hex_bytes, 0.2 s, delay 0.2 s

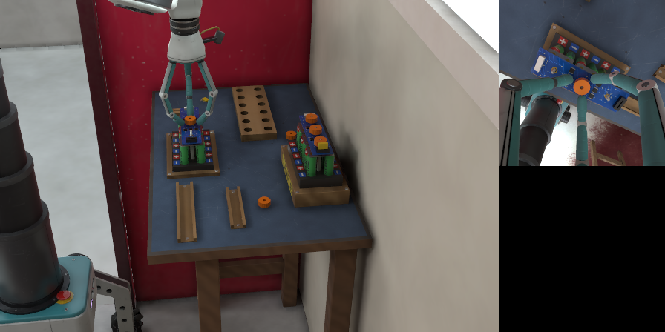R -134 706 1281, 0 100 0, 8 0 -100, 31, tips 0 -22 199, 19 11 200, -19 11 199. Camera 804, 0 55 84, 100 1 0

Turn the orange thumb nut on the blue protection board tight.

8008008008047FC921DBA80082D80D7CD7EE7FF8277E67F7
